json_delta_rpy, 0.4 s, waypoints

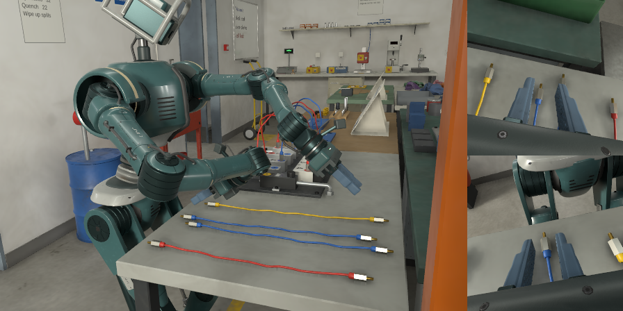R 237 -106 68, -83 -1 -56, -2 100 0, 28. L 655 -95 138, 74 -1 -67, -1 -100 0, 28. Base. Camera 717 -1049 469, -35 90 -26, 93 36 -3

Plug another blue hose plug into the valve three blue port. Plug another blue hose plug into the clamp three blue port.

{"right": {"position": {"x": -2.0, "y": -2.0, "z": -16.9}}, "left": {"position": {"x": 1.3, "y": -1.3, "z": -83.5}, "rotation": {"roll": 0.0, "pitch": 0.0, "yaw": 0.2}}}
